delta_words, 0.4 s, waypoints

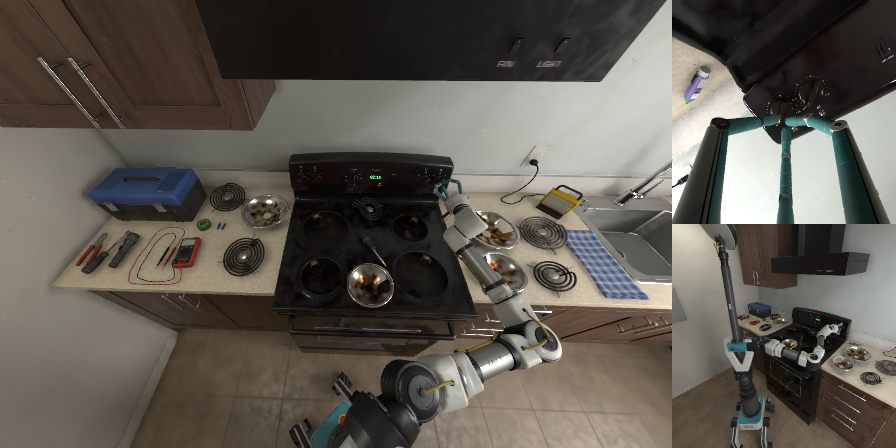R 473 665 769, 4 24 97, -45 -86 23, 11, tips 0 -16 198, 8 5 198, -7 8 197. Base. Head -42 50. Camera 853, 0 77 63, 100 0 0

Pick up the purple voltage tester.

R left 1 up 2 near 12 tipaway 0 open 27t500490501i515508502m485504503 B500500500
